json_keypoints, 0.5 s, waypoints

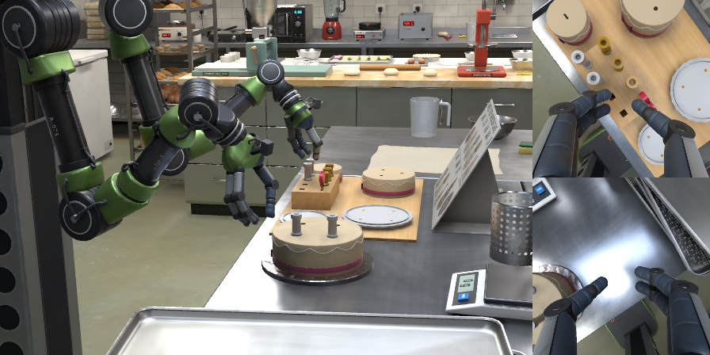R 520 -271 202, 30 -17 -94, -50 -87 0, 37, tips 0 -27 145, 12 27 146, -12 27 146. L 499 436 151, 21 28 -94, 75 -66 -3, 28, tips 0 23 145, 12 -22 147, -12 -22 147. Base. Camera 849 -1681 656, -21 94 -26, 98 21 -2
{"right": {"points": [484.6, -250.0, 314.5, 534.2, -246.0, 201.7, 506.0, -295.1, 201.7], "thumb": [0.0, -27.1, 145.3], "index": [11.5, 26.6, 146.4], "middle": [-11.5, 26.6, 146.4]}, "left": {"points": [474.6, 402.4, 263.6, 517.4, 420.6, 150.4, 481.3, 452.3, 152.0], "thumb": [0.0, 23.2, 145.3], "index": [11.5, -22.1, 146.6], "middle": [-11.5, -21.9, 146.6]}, "base": [0.0, 0.0, 0.000]}

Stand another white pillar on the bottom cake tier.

{"right": {"points": [484.7, -249.3, 314.6, 534.3, -245.5, 201.8, 506.0, -294.6, 201.9], "thumb": [0.0, -27.4, 145.4], "index": [11.5, 26.1, 147.0], "middle": [-11.5, 26.1, 147.0]}, "left": {"points": [459.2, 462.4, 247.8, 501.6, 483.0, 134.9, 464.6, 513.4, 136.8], "thumb": [0.0, 23.8, 145.2], "index": [11.5, -21.4, 146.5], "middle": [-11.5, -21.5, 146.9]}, "base": [0.0, 0.1, 0.000]}
